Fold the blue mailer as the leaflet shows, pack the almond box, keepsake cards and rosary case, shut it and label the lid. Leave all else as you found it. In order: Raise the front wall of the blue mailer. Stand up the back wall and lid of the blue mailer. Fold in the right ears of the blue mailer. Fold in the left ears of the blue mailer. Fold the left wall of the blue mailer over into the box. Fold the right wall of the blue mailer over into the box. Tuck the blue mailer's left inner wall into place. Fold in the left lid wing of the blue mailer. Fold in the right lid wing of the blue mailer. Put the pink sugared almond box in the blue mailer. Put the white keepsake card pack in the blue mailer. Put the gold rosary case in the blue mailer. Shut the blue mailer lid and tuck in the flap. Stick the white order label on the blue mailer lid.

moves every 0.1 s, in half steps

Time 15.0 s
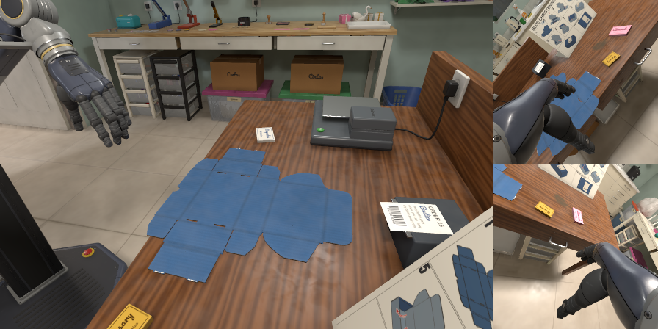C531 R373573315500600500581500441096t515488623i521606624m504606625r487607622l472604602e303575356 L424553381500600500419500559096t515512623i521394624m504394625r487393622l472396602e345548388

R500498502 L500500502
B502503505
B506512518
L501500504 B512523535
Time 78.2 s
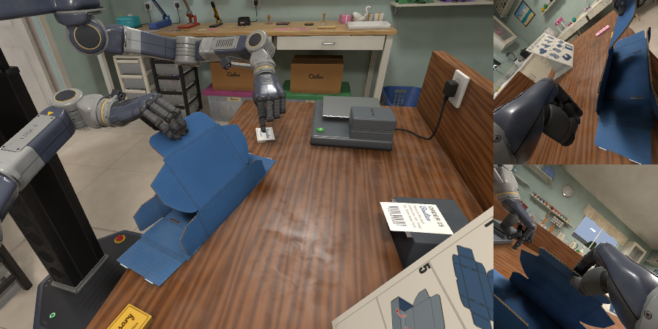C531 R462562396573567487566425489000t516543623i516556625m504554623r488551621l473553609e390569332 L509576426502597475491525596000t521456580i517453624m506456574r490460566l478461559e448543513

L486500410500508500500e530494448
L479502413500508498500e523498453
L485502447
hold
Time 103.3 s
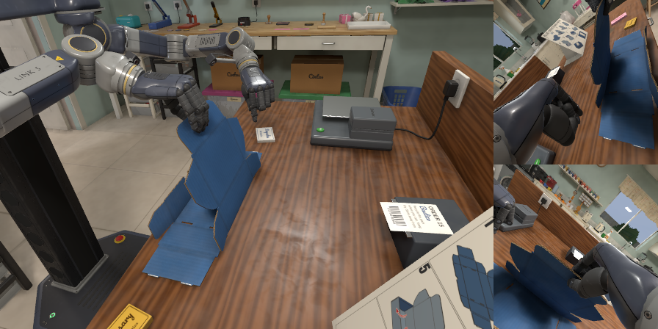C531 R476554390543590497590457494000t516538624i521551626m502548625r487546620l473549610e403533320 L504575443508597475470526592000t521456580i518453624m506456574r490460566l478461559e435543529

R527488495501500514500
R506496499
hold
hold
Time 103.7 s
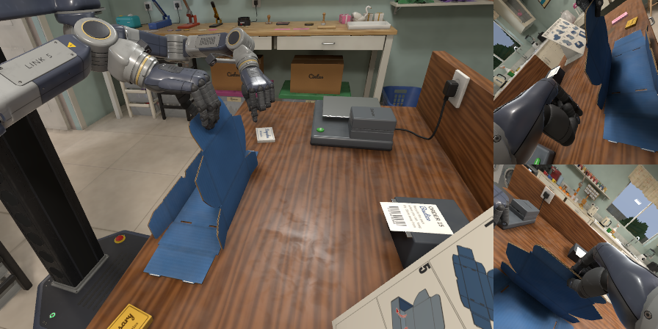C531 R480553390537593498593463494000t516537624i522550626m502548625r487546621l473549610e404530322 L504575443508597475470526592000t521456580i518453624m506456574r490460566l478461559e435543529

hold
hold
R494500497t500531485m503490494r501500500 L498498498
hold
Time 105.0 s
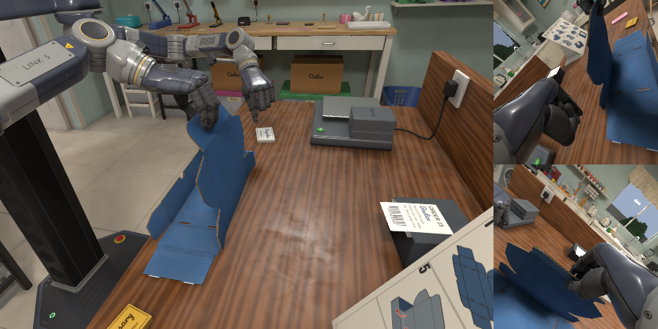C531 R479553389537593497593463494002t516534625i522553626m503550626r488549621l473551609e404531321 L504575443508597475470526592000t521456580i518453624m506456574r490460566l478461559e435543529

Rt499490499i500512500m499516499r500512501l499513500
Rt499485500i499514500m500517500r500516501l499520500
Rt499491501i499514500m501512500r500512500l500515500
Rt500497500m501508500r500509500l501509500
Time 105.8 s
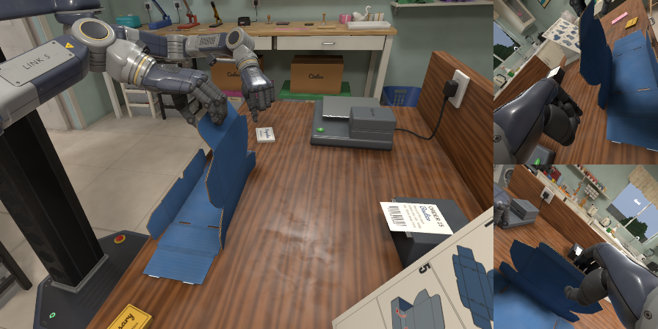C531 R479553389537593497593463494034t515522624i522572626m504571625r487571621l472574610e404530321 L504575443508597475470526592000t521456580i518453624m506456574r490460566l478461559e435543529

L494498499
L467502502500496500500
L435508502500492500500
L420510504500490500500e446506539
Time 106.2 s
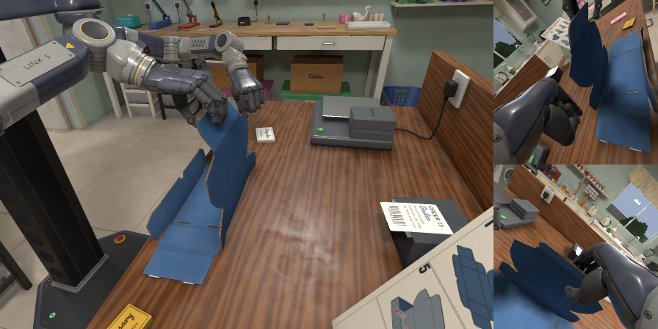C531 R479553389537593498593463494034t515522624i522572626m504571625r487572621l472574610e404530321 L494577444509597476466526590000t521456580i518453624m506456574r490460566l478461559e430544533

R498496500e502492500 L422508504500488500500e447498537
R504478499500500502500e507478505 L449504501
R511456496501500506500e511468508
R510450490503500509500
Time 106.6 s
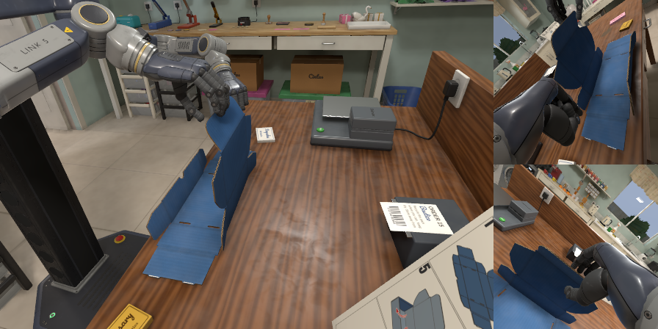C531 R481546389534594498594466493034t515522624i522572626m504571625r487572621l472574610e405526322 L486578444510597476462526589000t521456580i518453624m506456574r490460566l478461559e422544538

R504454480505502507500
R490464466509504508500
R477474449513504506500 L496498499
R465484433517504505500e439516453
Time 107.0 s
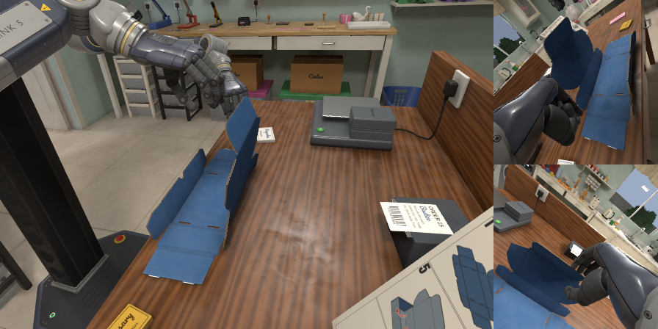C531 R478539381529595505595471488034t515522624i522572626m504571625r487572621l472574610e401524318 L486578445510597476462526589000t521456580i518453624m506456574r490460566l478461559e422544538

R457492423521506506500
R454496419521506506500
R452500418521506506500
R453504422523506508500e416542469 L498498500
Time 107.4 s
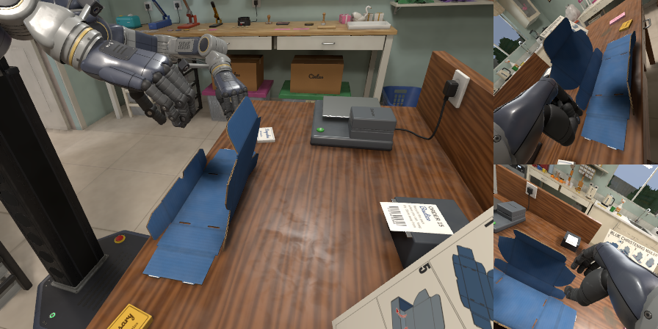C531 R467539363526594520595478479034t515522624i522572626m504571625r487572621l472574610e383533308 L486578444510597476462526589000t521456580i518453624m506456574r490460566l478461559e422544538

R454512427523506508500e422542480
R459526436521504508500e425550489
R463544447519500507500
R467562457519498507500
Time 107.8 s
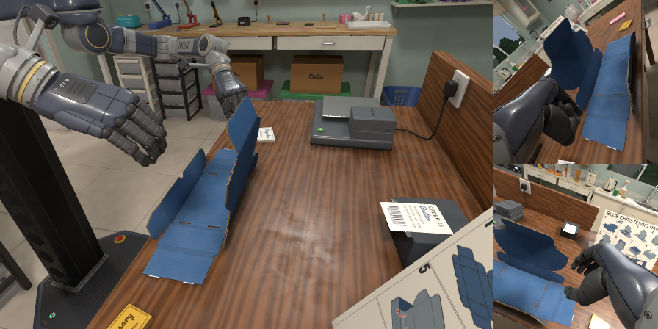C531 R458547350522591535596487475034t515522624i522572626m504571625r487572621l472574610e366544306 L486578444510597476462526589000t521456580i518453624m506456574r490460566l478461559e422544538

R468572464519496507500
R469580468519494507500
R470584472521494508500e443564532
R470584472519496507500
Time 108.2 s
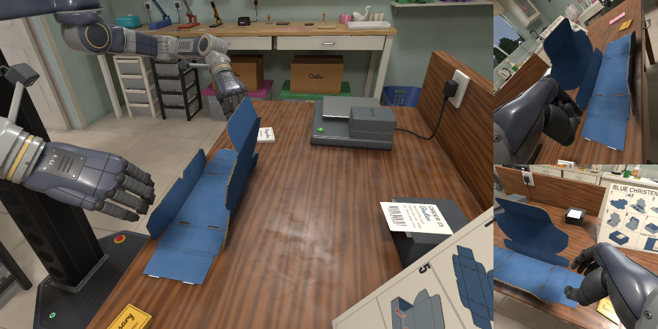C531 R451565344515585550597496477034t515522624i522572626m504571625r487572621l472574610e352560313 L486578444510597476462526589000t521456580i518453624m506456574r490460566l478461559e422544538

R472578475517496507500
R482550485511496504500
R493516495
R498500500
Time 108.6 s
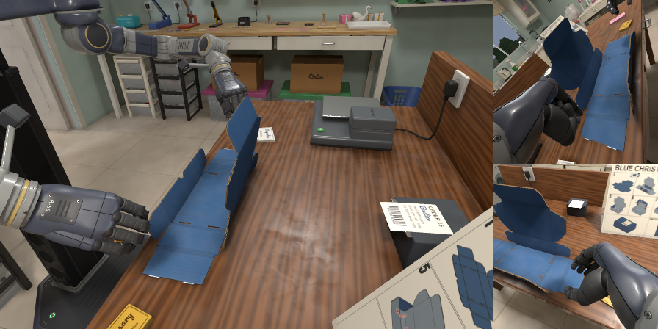C531 R448574342512582556598500479034t515522624i522572626m504571625r487572621l472574610e346568319 L486578444510597476462526589000t521456580i518453624m506456574r490460566l478461559e423544538

hold
hold
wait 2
R500498502
hold
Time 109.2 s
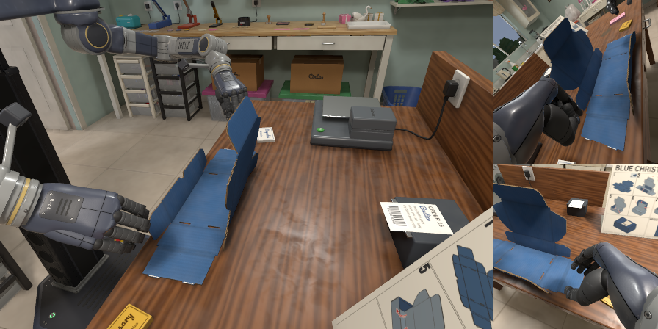C531 R448573342512582556598500479034t515522624i522572626m504571625r487572621l472574610e347568318 L486578444510597476462526589000t521456580i518453624m506456574r490460566l478461559e423544538

hold
R498498500
hold
B503497502
B511490509
B521482518
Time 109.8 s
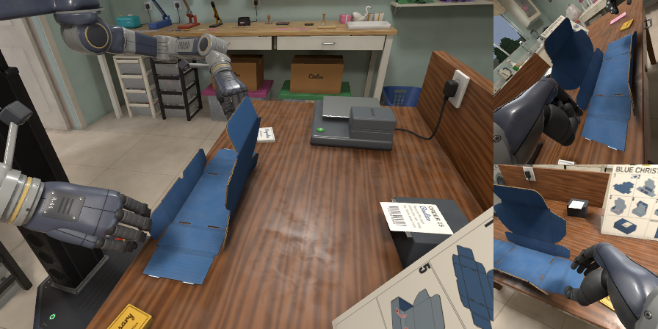C531 R450573341512582556598499480034t515522624i522572626m504571625r487572621l472574610e349568316 L486577444510597476461526588000t521456580i518453624m506456574r490460566l478461559e423544537

B527477522
B523480519
B512489510
hold
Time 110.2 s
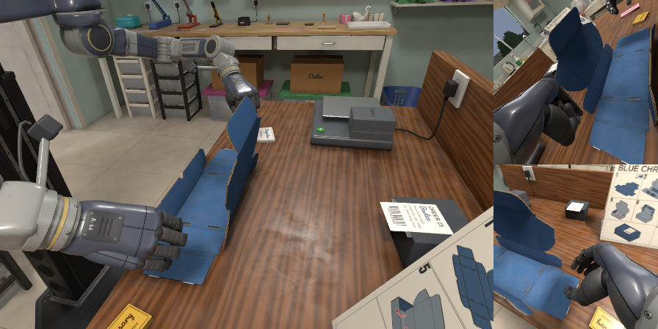C531 R463575334508582557599501486034t515522624i522572626m504571625r487572621l472574610e362568305 L494578439511597477456525587000t521456580i518453624m506456574r490460566l478461559e424544530

hold
hold
hold
hold
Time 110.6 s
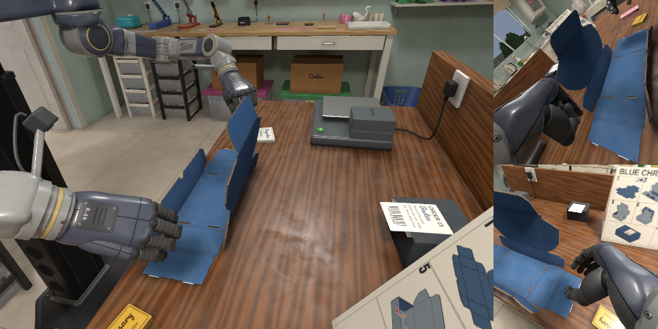C531 R461573336509582556599500485034t515522624i522572626m504571625r487572621l472574610e362568306 L492578441511597477457526586000t521456580i518453624m506456574r490460566l478461559e423544530

hold
hold
hold
hold
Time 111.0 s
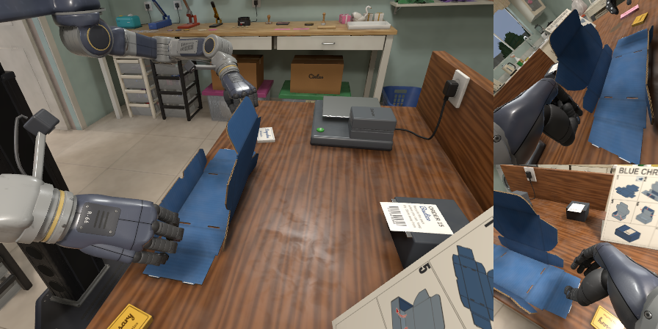C531 R461573336508582556599500485034t515522624i522572626m504571625r487572621l472574610e362568306 L492578441511597477457526586000t521456580i518453624m506456574r490460566l478461559e423544530

R467526512500504500500t500497500i499502500m500502500r500503500l500502500 L468500476500506500500
R435550525500510500500t500489500i499510500m500511500r500511500l501509500 L435500452502510500500
R421554531500512500500t500484500i500515500m500516500r500513500l500515499e417560579 L427498442502510500500e508490499
R428550530500510500500m500512500r500512500l500512499e424550584 L434500439502510500500e519488493
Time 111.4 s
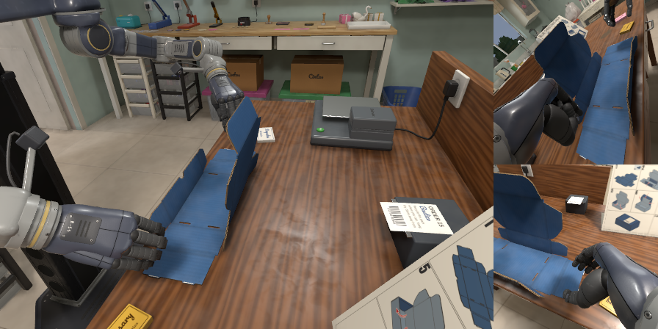C531 R450582341512582556598500479054t515513624i521581626m504582625r487581622l473583610e349577318 L482578432510597477462525589000t521456580i518453624m506456574r490460566l478461559e424543530

R458530519 L451506434500508500500e533494484
L466510427500506500500e547498474
R498502500500500502500 L482516422e558504462
L492520421e559510452
